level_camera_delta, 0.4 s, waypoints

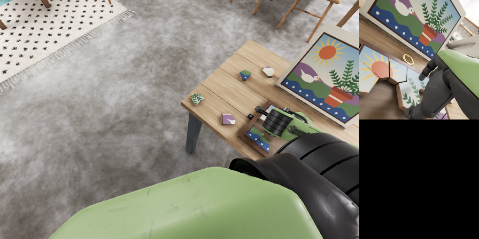R 427 631 259, 28 96 -8, 87 -22 43, 41, tips 15 7 125, 15 84 126, 6 43 68, -10 42 60. Base. Head -17 64. Camera 680, 0 90 44, 100 0 0

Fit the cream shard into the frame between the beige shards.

R566501494494509484497t500502500i500500500m500500506r500499506 B500500500 E500500
